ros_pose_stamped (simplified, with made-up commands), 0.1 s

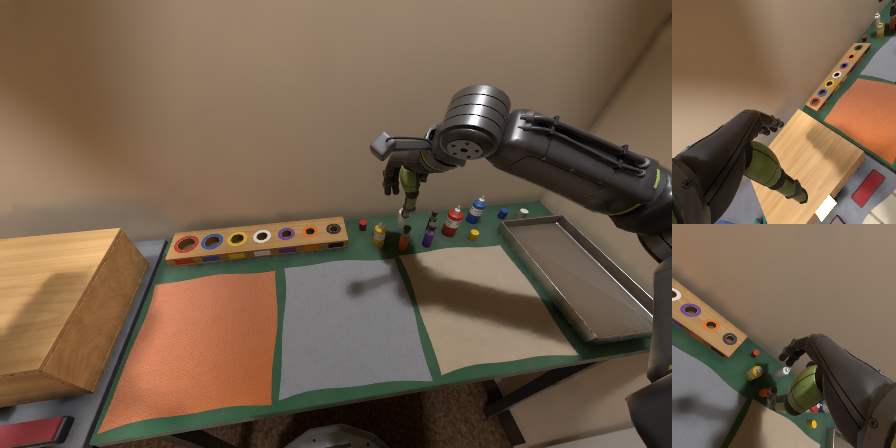R 482 -186 159, 0 0 -100, 100 8 0, 53, tips 15 12 124, 24 81 125, 6 80 125, -10 40 66, -21 39 60. L 318 451 312, -1 0 -100, -94 34 1, 96, tips 15 12 123, 21 -106 124, 4 -106 125, -13 -107 122, -28 -104 102. Base. Head -8 45. Camera 101 -10 494, 70 -10 -71, -14 -99 0
right_pose: {position: {x: 0.4825, y: -0.1864, z: 0.1592}, orientation: {x: -0.678, y: -0.735, z: 0.001, w: 0.001}}
right_gripper: {position: 0.0534}
right_thumb: {thumb_x: 0.0152, thumb_y: 0.0124, thumb_z: 0.1244}
right_index: {index_x: 0.0238, index_y: 0.0812, index_z: 0.1254}
right_middle: {middle_x: 0.0063, middle_y: 0.0803, middle_z: 0.1254}
right_ring: {ring_x: -0.0095, ring_y: 0.0403, ring_z: 0.0664}
right_little: {little_x: -0.0212, little_y: 0.0392, little_z: 0.0595}
left_pose: {position: {x: 0.3183, y: 0.4506, z: 0.3124}, orientation: {x: 0.575, y: -0.818, z: -0.002, w: 0.003}}
left_gripper: {position: 0.0960}
left_thumb: {thumb_x: 0.0151, thumb_y: 0.0120, thumb_z: 0.1231}
left_index: {index_x: 0.0211, index_y: -0.1057, index_z: 0.1242}
left_middle: {middle_x: 0.0040, middle_y: -0.1062, middle_z: 0.1253}
left_ring: {ring_x: -0.0125, ring_y: -0.1069, ring_z: 0.1215}
left_little: {little_x: -0.0281, little_y: -0.1044, little_z: 0.1022}
base: {forward: 0.0000, left: 0.0000, turn_left: 0.000}
head: {pan: -0.139, tilt: 0.784}

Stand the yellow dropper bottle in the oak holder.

right_pose: {position: {x: 0.4973, y: -0.1774, z: 0.1334}, orientation: {x: -0.667, y: -0.745, z: -0.002, w: -0.002}}
right_gripper: {position: 0.0515}
right_thumb: {thumb_x: 0.0152, thumb_y: 0.0174, thumb_z: 0.1239}
right_index: {index_x: 0.0233, index_y: 0.0777, index_z: 0.1254}
right_middle: {middle_x: 0.0068, middle_y: 0.0781, middle_z: 0.1249}
right_ring: {ring_x: -0.0095, ring_y: 0.0404, ring_z: 0.0654}
right_little: {little_x: -0.0210, little_y: 0.0393, little_z: 0.0593}
left_pose: {position: {x: 0.3185, y: 0.4508, z: 0.3123}, orientation: {x: 0.575, y: -0.818, z: -0.003, w: 0.004}}
head: {pan: -0.139, tilt: 0.783}
